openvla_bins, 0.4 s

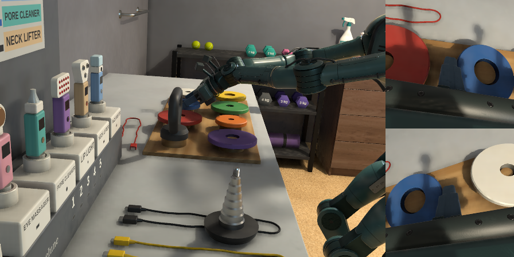R -13 -119 1634, -82 49 30, 17 -28 94, 0. L -37 -77 1502, -81 50 30, 17 -30 94, 0. Base. Camera 434, 6 -95 -30

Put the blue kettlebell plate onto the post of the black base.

127 130 113 125 122 128 1 133 122 141 131 134 131 0 128 128 128
